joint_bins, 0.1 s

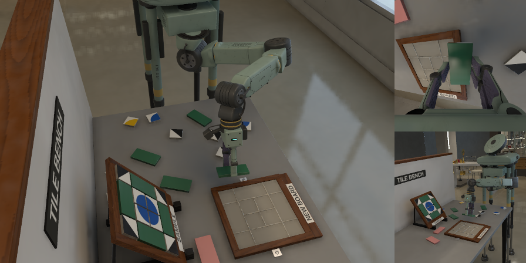R joints -51 105 81 105 86 84 44, 767 -40 86, 29 -2 -96, -94 18 -29, 47. Torso joints 615. Base. Camera 1384 -358 885, -69 23 -69, 31 95 0

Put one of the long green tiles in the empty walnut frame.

137 127 132 105 120 137 140 86 128 128 128 128
